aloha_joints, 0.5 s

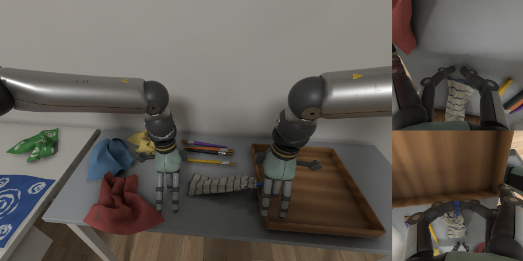R joints 123 34 -125 118 -64 17 -8, 470 -173 65, 0 0 -100, -100 4 0, 5, tips 0 -14 129, 23 81 144, 0 8 130, -23 88 140. L joints 105 30 -111 104 -68 18 -16, 485 104 20, -13 -13 -98, 99 -3 -12, 7, tips 0 14 145, 23 -102 129, 0 -11 147, -23 -102 130. Torso joints 616. Base. Camera 139 7 551, 75 7 -65, 9 -100 0
[1.832, 0.520, -1.946, 1.820, -1.187, 0.315, -0.288, 0.06, 0.000, 0.014, 0.145, 0.023, -0.102, 0.129, 0.000, -0.011, 0.147, -0.023, -0.102, 0.130, 2.147, 0.585, -2.175, 2.059, -1.122, 0.296, -0.134, 0.04, 0.000, -0.014, 0.129, 0.023, 0.081, 0.144, 0.000, 0.008, 0.130, -0.023, 0.088, 0.140, 0.616, 0.000, 0.000, 0.000]

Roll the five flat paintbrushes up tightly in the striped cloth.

[1.842, 0.526, -1.940, 1.825, -1.196, 0.325, -0.289, 0.07, 0.000, 0.015, 0.146, 0.023, -0.102, 0.129, 0.000, -0.012, 0.147, -0.023, -0.103, 0.129, 2.163, 0.568, -2.152, 2.051, -1.136, 0.326, -0.120, 0.00, 0.000, -0.010, 0.126, 0.023, 0.081, 0.144, 0.000, 0.002, 0.127, -0.023, 0.089, 0.140, 0.616, 0.000, 0.000, 0.000]
